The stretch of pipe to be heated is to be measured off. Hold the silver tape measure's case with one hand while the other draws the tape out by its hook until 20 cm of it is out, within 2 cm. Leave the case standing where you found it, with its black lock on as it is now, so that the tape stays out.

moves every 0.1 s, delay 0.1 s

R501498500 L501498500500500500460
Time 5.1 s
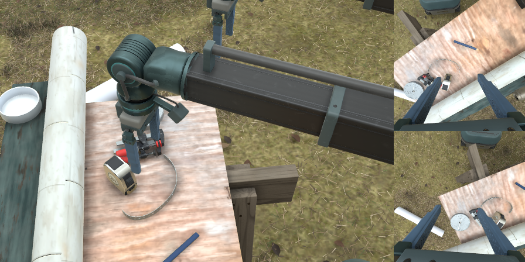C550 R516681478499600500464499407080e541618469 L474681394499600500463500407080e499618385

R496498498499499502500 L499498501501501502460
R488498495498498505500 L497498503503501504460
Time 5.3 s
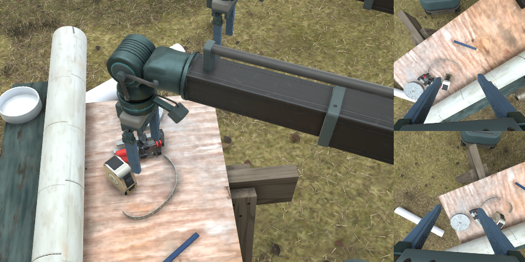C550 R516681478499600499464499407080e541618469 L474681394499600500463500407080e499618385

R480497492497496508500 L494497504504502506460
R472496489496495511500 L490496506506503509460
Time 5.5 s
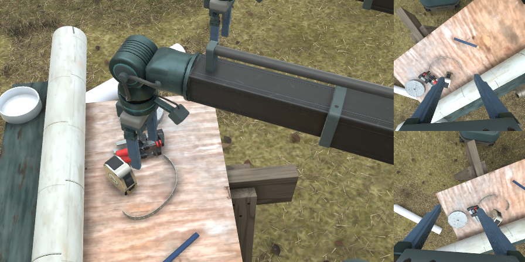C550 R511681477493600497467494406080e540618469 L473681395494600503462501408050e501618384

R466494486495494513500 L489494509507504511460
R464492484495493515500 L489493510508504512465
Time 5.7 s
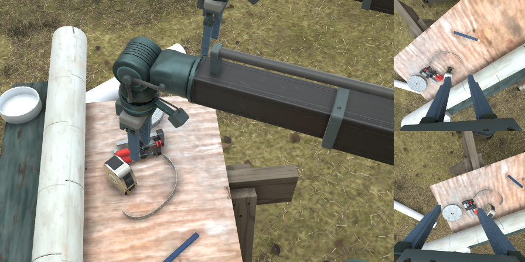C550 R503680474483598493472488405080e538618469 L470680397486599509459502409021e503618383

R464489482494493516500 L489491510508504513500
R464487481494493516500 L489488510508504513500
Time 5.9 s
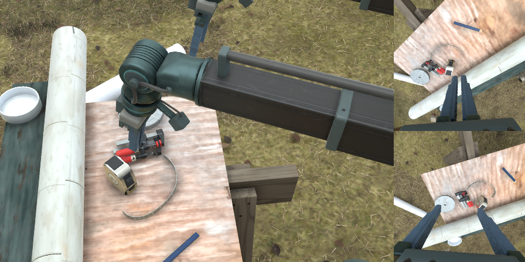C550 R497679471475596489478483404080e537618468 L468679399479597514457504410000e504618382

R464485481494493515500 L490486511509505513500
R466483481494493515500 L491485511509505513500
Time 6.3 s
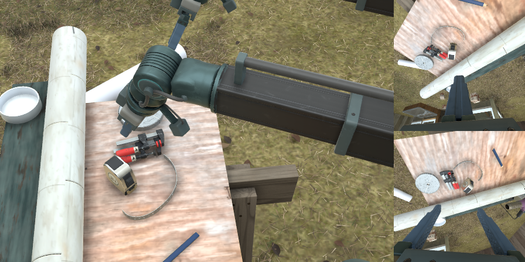C550 R482673463456587477493471405080e533618468 L463674404463589528449506414000e510618379

R471477481494493516500 L494480510508504513500
R473476480494493516500 L495479510508504513500
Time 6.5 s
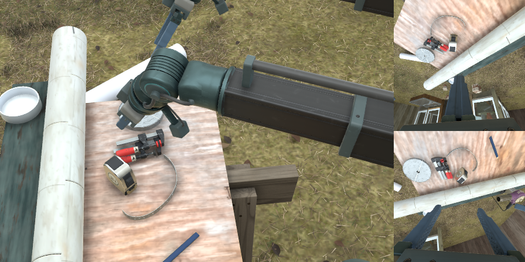C550 R475669459448580470502466406080e532618468 L462670406456583534446506416000e513618377

R475474480494493516500 L496477510509505513500
R476472480494493515500 L497475510509505513500
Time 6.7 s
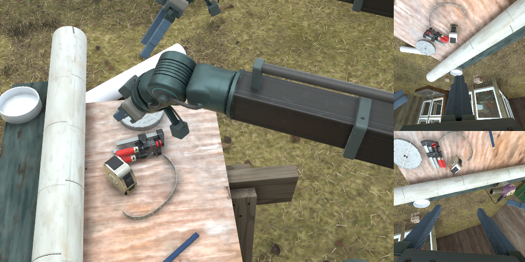C550 R469664454440572464511463408080e530618468 L460666409449576540443505418000e516618376

R478471481494493515500 L499474509508504512500
R480469481494493516500 L501473509508504512500
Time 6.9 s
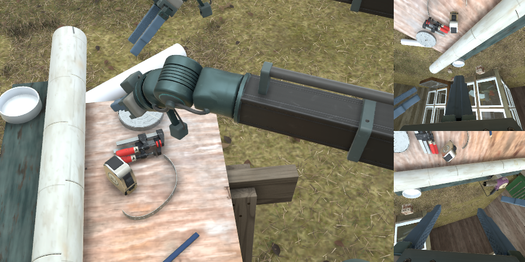C550 R463658450435563458520461410080e529618467 L460661411444568547440505421000e518618374

R482468481494493516500 L502472508509505513500
R484468480494493516500 L503471507509505513500
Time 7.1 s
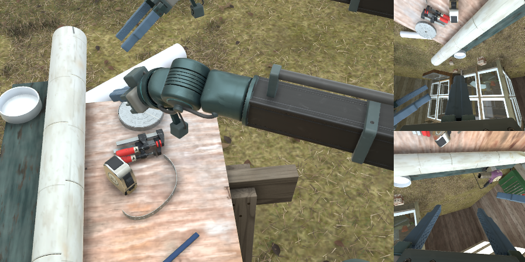C550 R458650445430550450532460414080e526618467 L460654413439557554436504424000e522618371

R487468482494493515500 L505472507508504512500
R490469484494494514500 L506472506508504511500
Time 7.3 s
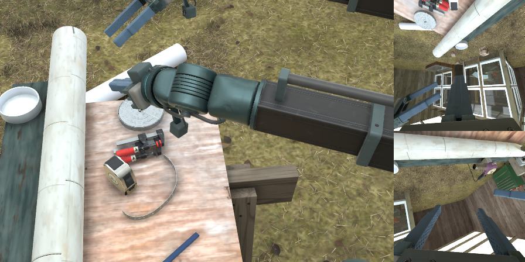C550 R455645442428543446539460417080e525618467 L460650414436550558434503425000e524618370

R493473487495495512500 L506475505507503510500
R496479490497496509500 L505480503505502508500
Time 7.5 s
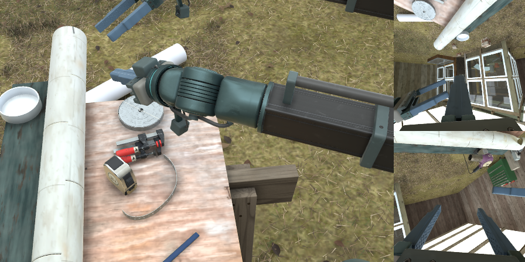C550 R453639439426533441546461420080e524618467 L461645415434542563431501427000e526618369

R499486494498497506500 L504487502503502505500
R500492497
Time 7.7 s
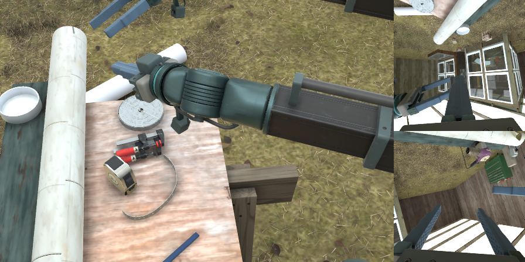C550 R452636437426528439551463422080e523618467 L462641416433537565430500428000e528618368

hold
hold
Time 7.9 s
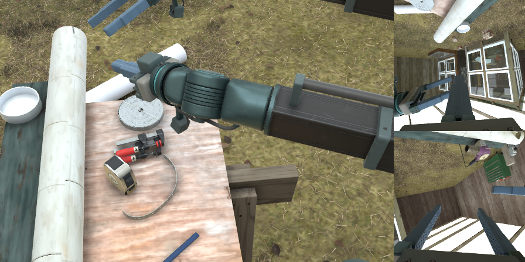C550 R452635436426527438552463423080e522618467 L462641416433536565430500429000e528618368

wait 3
R501500500 L501500499
R501503500e500505500 L501503499e500505500
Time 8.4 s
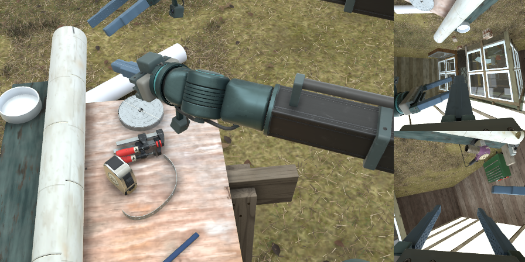C550 R452635436426527438552463423080e522618467 L462641416433536565430500429000e528618367

R501507500e500509500 L501506500e500509500
R502510500e500512500 L501510500e500512501
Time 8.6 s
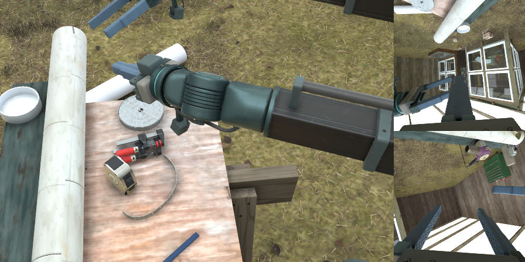C550 R452637436426527438552463423080e522619467 L462642416433536565430500429000e528619367

R502513499e500515500 L501513500e500515500
R501516499e500518500 L502516499e500518500
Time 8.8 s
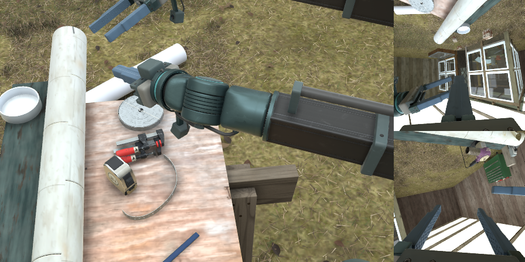C550 R452640437426527438551463423080e522622467 L462645416433536565430500429000e528622367

R501518500e499520500 L502519499e500520500
R501521500e499521500 L501522500e499521501
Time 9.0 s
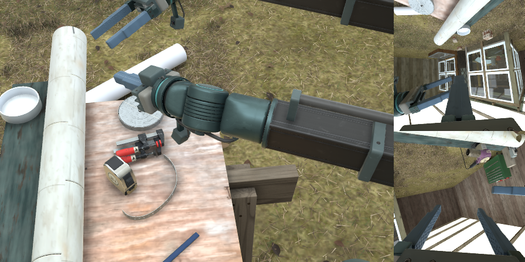C550 R452644436426527438551463423080e522625467 L462649416433536565430500429000e528625367

R501524500e499522499 L501524500e498522502
R501526499e498522499 L501526500e498522501
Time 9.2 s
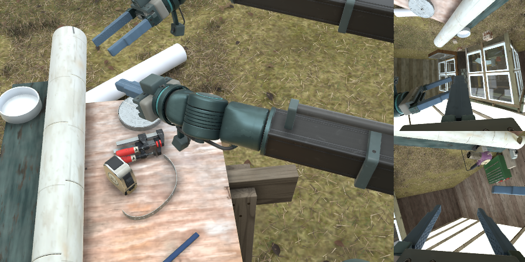C550 R452649437426527438551463423080e522630467 L462655416434536565430500429000e528630367

R501524499e499521499 L501524500e498521501
R501523500e499522500 L501523500e499522501
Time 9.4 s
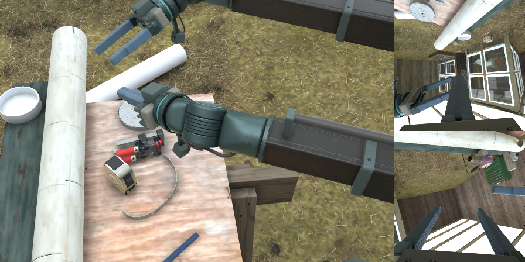C550 R452656436427528438551463422080e522638467 L462662416434537565430500429000e528638368

R501523500e499522500 L501523499e499522500
R501522500e500521500 L501522499e499521500
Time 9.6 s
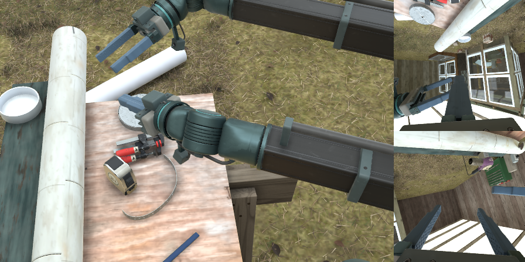C550 R452660436427528438551463422080e522640467 L462665416434537565430500429000e528640368

R501521500e500521500 L501521499e499521500
R501521500e500522500 L501521500e499522501
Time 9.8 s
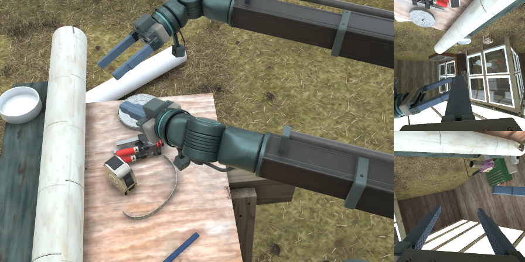C550 R452665436427528438551463422080e522645467 L462670416434537565430500429000e528645368

R502522500e500522500 L501522500e499522501
R502522499e500522500 L501522500e499522501
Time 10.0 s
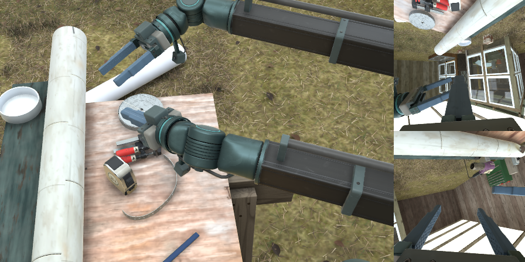C550 R452670436427528438551463423080e522650467 L462675416434537565430500429000e528650368

R501522499e499522500 L501523500e499522501
R500522500e499521500 L501523499e499521501
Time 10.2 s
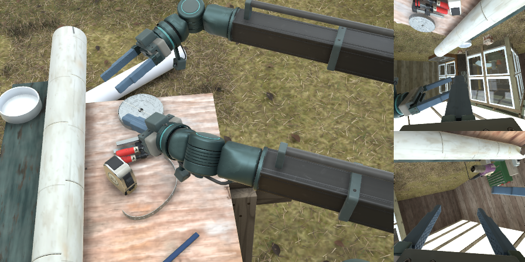C550 R452675436427528438551463423080e522655467 L462680416434537565430500429000e528655368

R501523500e499522500 L501523499e499522500
R501523500e500521500 L501523500e499521501
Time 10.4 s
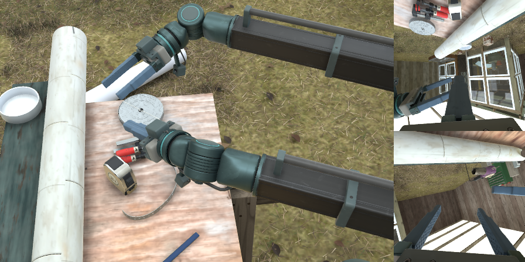C550 R452680436427528438551463422080e522660467 L462685416434537565430500429000e528660368

R501521500e500522500 L501521500e499522501
R501521500e500521500 L501521500e499521500
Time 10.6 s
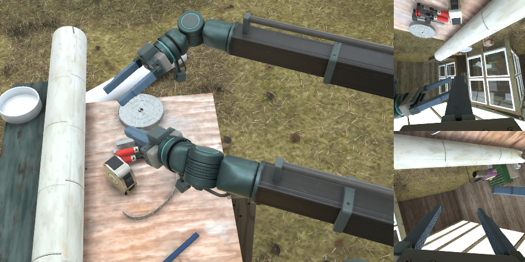C550 R452685436427528438551463422080e522665467 L462690416434537565430500429000e528665368

R501522500e500521500 L501522499e499521500
R501523499e500522499 L501523499e499522501
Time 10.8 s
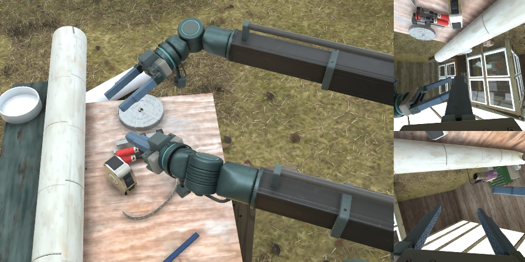C550 R452691437427528438551463423080e522673467 L462696416434537565430500429000e528673368

R501523499e500522499 L501523500e499522501
R501522500e500522500 L501523500e499522501
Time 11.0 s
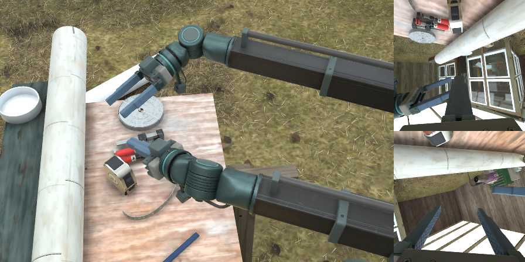C550 R452695436427528438551463422080e522675467 L462700416434537565430500429000e528675368

R501522500e500521500 L501522500e499521501
R501522500e500522500 L501522500e499522500
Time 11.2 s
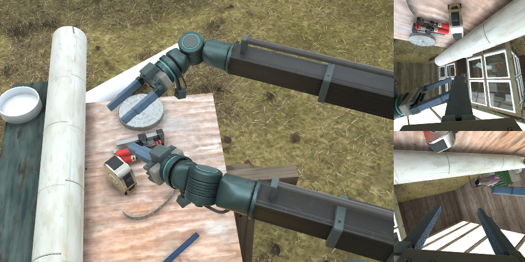C550 R452700436427528438551463422080e522680467 L462705416434537565430500429000e528680368

R501521499e500522500 L501522500e499522500
R501522500e500521500 L501522499e499521500
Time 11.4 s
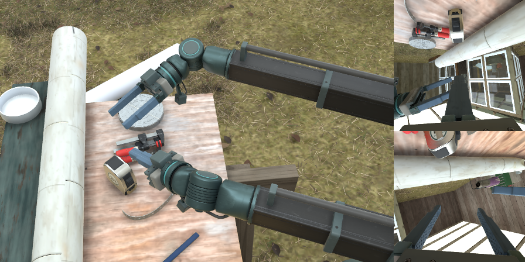C550 R452705436427528438551463423080e522685467 L462710416434537565430500429000e528685368

R501523500e500522500 L501523499e499522500
R501523500e500522500 L501523500e499522501
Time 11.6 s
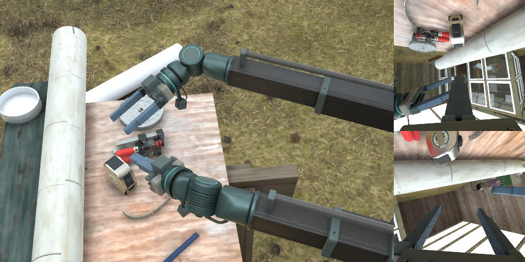C550 R452711436427528438551463422080e522693467 L462717416434537565430500429000e528693368

R501522500e500522500 L501522500e499522501
R501522500e500521500 L501522500e499521501
